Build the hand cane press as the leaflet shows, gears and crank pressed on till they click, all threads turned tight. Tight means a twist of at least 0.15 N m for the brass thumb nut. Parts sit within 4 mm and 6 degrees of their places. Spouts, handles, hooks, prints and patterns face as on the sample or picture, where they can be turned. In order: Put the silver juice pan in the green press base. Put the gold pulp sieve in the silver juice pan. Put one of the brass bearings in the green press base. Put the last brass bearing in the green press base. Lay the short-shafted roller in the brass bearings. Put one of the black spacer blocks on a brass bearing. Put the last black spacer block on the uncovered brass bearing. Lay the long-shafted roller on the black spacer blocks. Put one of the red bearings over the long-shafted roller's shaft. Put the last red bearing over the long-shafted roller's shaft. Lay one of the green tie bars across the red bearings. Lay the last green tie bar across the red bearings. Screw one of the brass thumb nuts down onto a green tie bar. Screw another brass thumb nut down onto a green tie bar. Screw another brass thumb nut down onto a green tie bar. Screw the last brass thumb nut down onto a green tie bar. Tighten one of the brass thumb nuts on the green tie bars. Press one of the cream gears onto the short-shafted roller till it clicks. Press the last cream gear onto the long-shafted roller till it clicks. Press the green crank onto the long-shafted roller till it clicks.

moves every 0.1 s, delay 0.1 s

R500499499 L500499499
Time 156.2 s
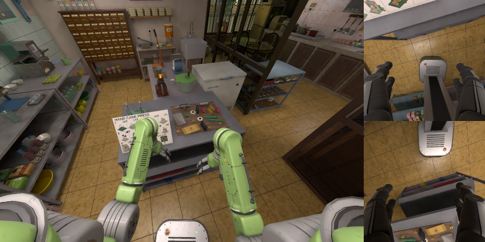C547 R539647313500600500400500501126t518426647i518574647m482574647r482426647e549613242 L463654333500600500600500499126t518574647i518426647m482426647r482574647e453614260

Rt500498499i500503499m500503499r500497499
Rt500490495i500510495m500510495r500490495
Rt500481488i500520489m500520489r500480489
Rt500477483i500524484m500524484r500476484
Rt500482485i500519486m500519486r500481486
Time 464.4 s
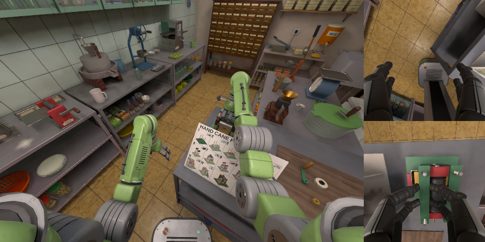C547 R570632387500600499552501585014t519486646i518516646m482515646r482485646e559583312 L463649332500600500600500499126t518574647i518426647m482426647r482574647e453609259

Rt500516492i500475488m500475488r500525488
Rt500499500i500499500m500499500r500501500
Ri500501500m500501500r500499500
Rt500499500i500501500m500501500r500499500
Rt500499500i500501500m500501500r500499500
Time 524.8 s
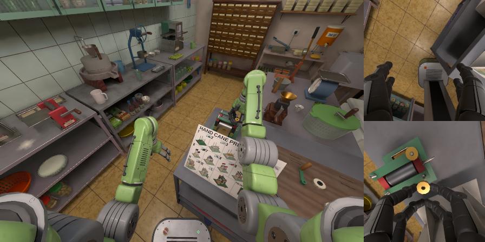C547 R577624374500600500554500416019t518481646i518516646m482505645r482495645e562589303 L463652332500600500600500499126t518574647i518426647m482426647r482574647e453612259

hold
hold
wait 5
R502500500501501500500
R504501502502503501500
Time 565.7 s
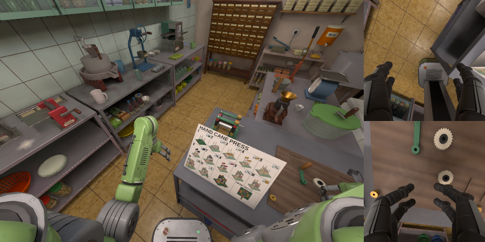C547 R659648277499600501593501464039t519472647i518527646m482528647r482472646e588602255 L463652333500600500600500499126t518574647i518426647m482426647r482574647e452612260

R533506450499496499500
R533506450499496499500
R534505450500496499500
R533505451500495499500
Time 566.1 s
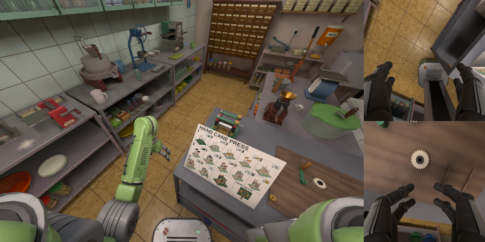C547 R672650258499600501595501468039t519472647i518527646m482528647r482472646e599602248 L463652333500600500600500499126t518574647i518426647m482426647r482574647e452612260

R532505455500495499500
R529505460500495498500
R524503468499495498500
R518502476499496499500
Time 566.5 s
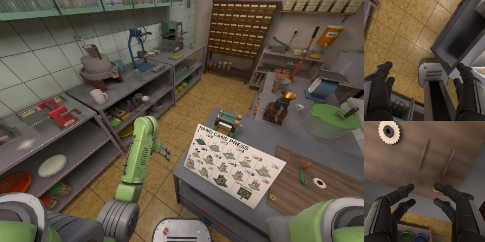C547 R687654236499600501597502476039t519472647i518527646m482528647r482472646e611599240 L463651333500600500600500499126t518574647i518426647m482426647r482574647e452612261

R513501484
R508500490500499499500
hold
hold
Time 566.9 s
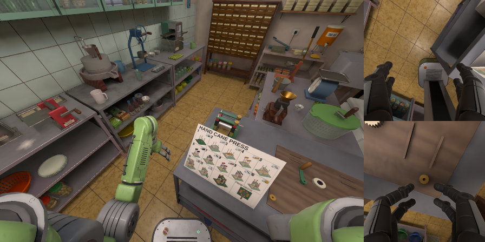C547 R694655228499600501598501480039t519472647i518527646m482528647r482472646e618595236 L463651333500600500600500499126t518574647i518426647m482426647r482574647e452612261

hold
R499499500
hold
hold
R499503500
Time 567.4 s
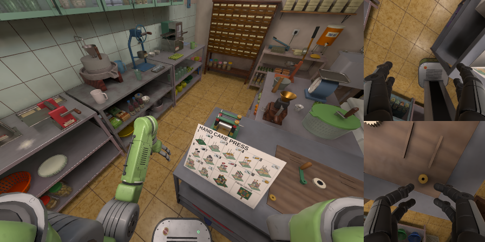C547 R694655228499600501598501480039t519472647i518527646m482528647r482472646e618595236 L463652333500600500600500499126t518574647i518426647m482426647r482574647e452612260

R498508501
R497515503499501499500
R497519503
R498519502
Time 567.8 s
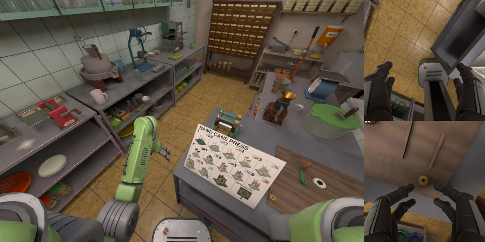C547 R694659229500600500598500480039t519472647i518527646m482528647r482472646e617598236 L463651333500600500600500499126t518574647i518426647m482426647r482574647e452612261

R499518501
R499514500
R499509499
R499504499
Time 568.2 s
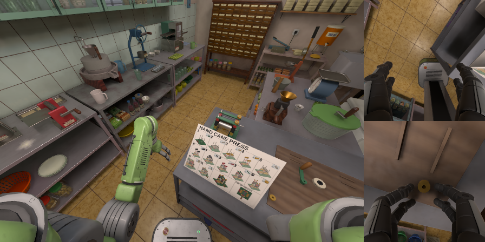C547 R693667229500600500598500479039t519472647i518527646m482528647r482472646e616601237 L463652333500600500600500499126t518574647i518426647m482426647r482574647e452612260

hold
hold
hold
Rt500505500i500496500m500495500r500505500
hold
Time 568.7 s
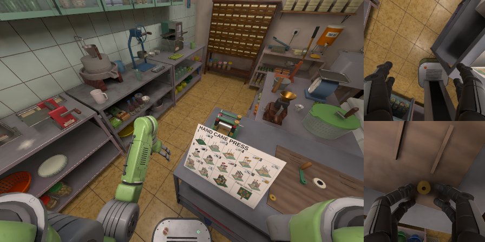C547 R693668229500600500598500479039t519472647i518527646m482528647r482472646e616601237 L463652333500600500600500499126t518574647i518426647m482426647r482574647e452612260

Rt500505500i500496500m500495500r500505500
Rt500505500i500496500m500495500r500505500
Rt500505500i500496500m500495500r500505500
Rt500505500i500496500m500495500r500505500
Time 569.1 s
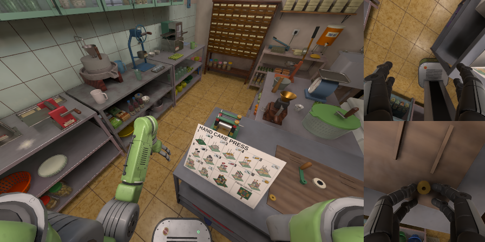C547 R693668229500600500598500479028t519479647i518523646m482522647r482478646e616601237 L463651333500600500600500499126t518574647i518426647m482426647r482574647e452612261

Rt500501500i500499500m500495500r500505500
Rt500499500i500501500m500495500r500505500
Rm500495500r500505500
Rm500495500r500505500
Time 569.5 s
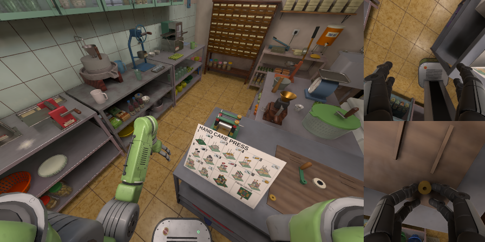C547 R693668229500600500598500479026t519480647i518522647m482516647r482484647e616601237 L463652333500600500600500499126t518574647i518426647m482426647r482574647e452612261

Rm500495500r500505500
Rm500495500r500505500
Rm500495500r500505500
Rm500495500r500505500
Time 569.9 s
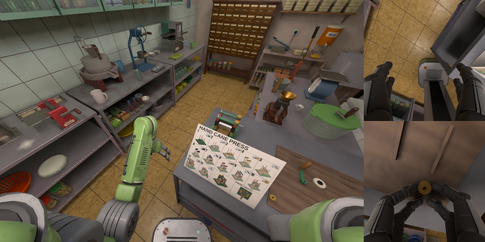C547 R693668229500600500598500479026t519480647i518522646m482511647r482489647e616601237 L463652333500600500600500499126t518574647i518426647m482426647r482574647e452612261

Rt500501500i500499500m500499500r500501500
Rt500508497i500489497m500490495r500509495
Rt500503500i500498500m500497500r500503500
Rt500503499i500497499m500496498r500504498
Rt500508498i500489497m500488495r500512495
